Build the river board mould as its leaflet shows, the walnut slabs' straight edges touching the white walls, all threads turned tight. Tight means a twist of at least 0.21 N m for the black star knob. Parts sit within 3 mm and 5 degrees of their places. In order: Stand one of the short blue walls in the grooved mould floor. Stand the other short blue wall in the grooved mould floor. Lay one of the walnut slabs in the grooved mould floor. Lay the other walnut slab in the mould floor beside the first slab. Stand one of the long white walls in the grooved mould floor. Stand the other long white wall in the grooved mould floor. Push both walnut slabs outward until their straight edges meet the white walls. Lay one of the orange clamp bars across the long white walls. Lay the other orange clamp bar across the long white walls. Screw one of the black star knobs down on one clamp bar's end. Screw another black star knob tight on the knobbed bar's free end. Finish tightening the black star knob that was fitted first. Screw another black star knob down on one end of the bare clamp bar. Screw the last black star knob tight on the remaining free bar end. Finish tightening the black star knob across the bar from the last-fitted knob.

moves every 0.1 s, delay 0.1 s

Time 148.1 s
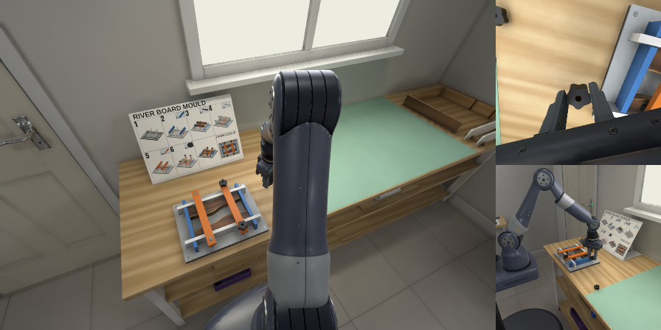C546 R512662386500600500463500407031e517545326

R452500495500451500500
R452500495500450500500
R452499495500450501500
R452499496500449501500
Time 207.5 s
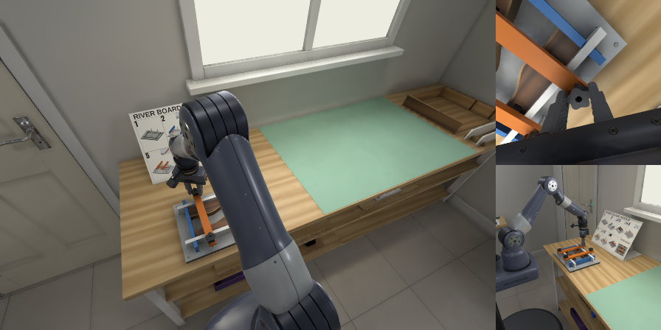C546 R451670381500600500410500544030e485555327

R502499501500553500500
R502499501500553501500
R503499501500552500500
R503499501500548500500
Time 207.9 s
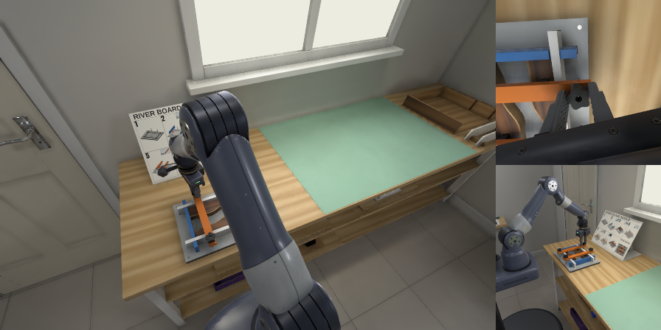C546 R451670381500600500456500590031e485555327

R501499500500540500500
R500499500500524500500
R500499500
hold
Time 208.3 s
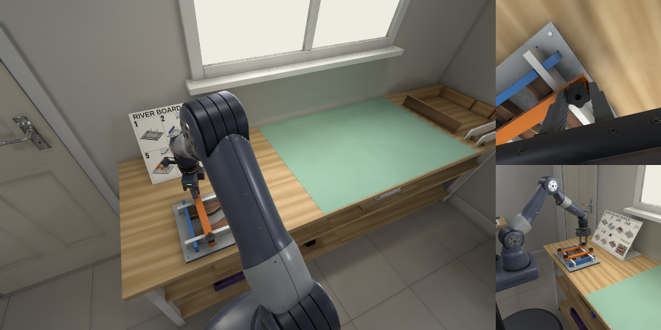C546 R451670381500600500493500600031e485555328

hold
R500499500500500500511
hold
hold
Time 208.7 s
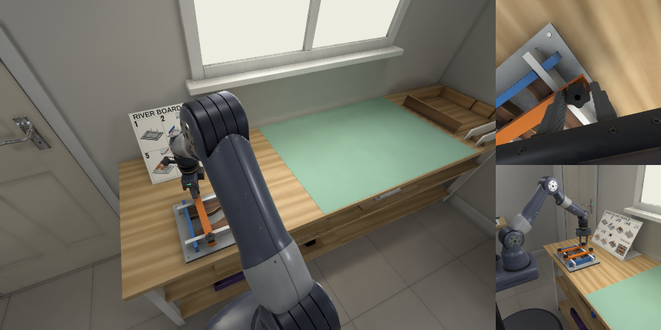C546 R451670381500600500493500600042e485555327

hold
R503494497500500500519
R506483492
R509470486
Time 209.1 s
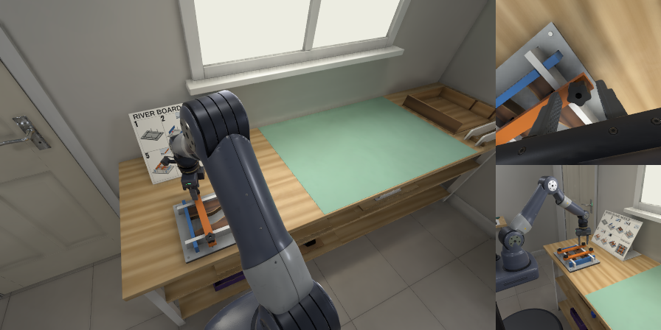C546 R453665379500600500493500600061e487553325

R513458480
R515452478
R515451477
R513455479
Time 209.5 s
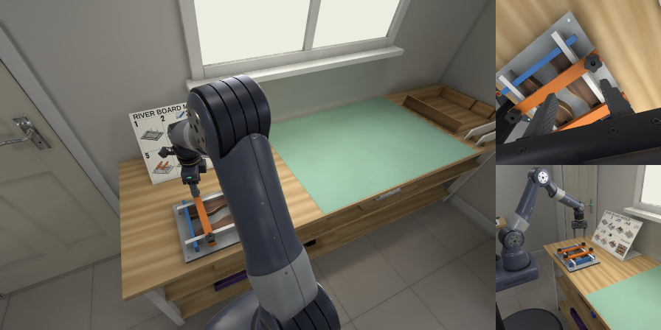C546 R458647371500600500493500600061e495541312

R510466484
R507478490
R504491495
hold
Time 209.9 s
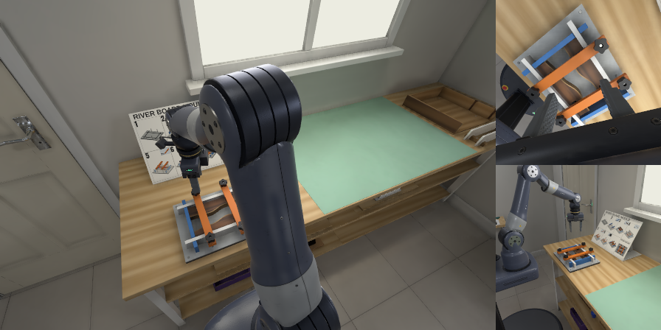C546 R460637366500600500493500600061e500536305

hold
hold
R500499500
hold
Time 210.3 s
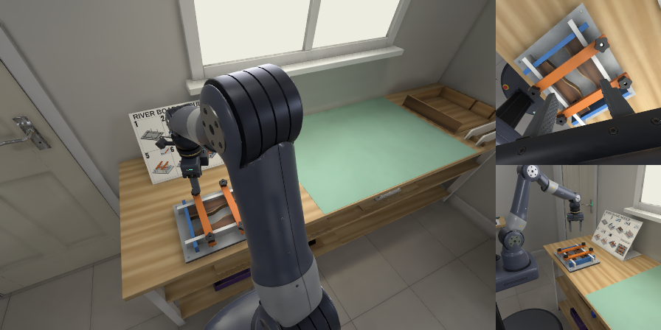C546 R460637366501600500493500600061e500536305

hold
hold
hold
hold
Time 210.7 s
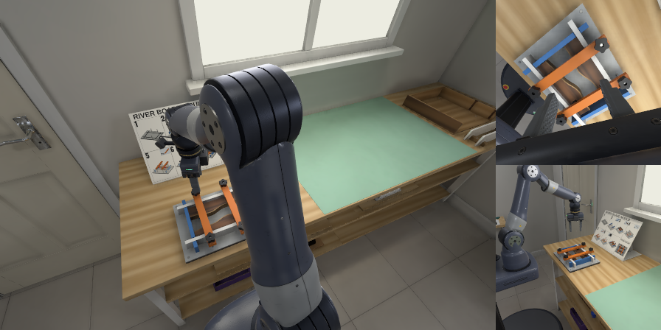C546 R460637366501600500493500600061e500536305

done
